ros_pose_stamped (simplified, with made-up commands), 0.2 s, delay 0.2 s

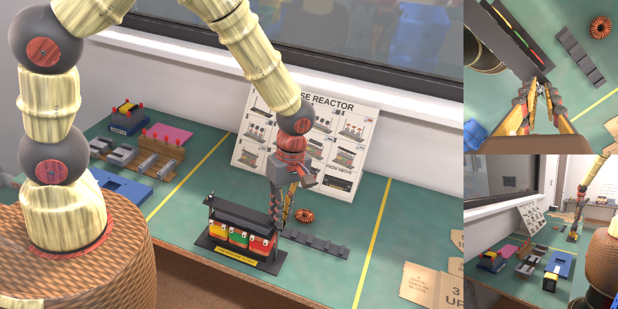R 348 -370 159, 0 -1 -100, 80 -60 1, 14. Base. Camera -445 -601 878, 75 35 -56, 46 -89 6
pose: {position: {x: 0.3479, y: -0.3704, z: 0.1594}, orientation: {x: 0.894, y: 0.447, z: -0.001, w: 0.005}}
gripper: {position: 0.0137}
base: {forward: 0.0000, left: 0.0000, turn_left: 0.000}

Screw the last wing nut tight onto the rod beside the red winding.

pose: {position: {x: 0.3477, y: -0.3711, z: 0.1596}, orientation: {x: 1.000, y: -0.015, z: 0.000, w: 0.004}}
gripper: {position: 0.0000}
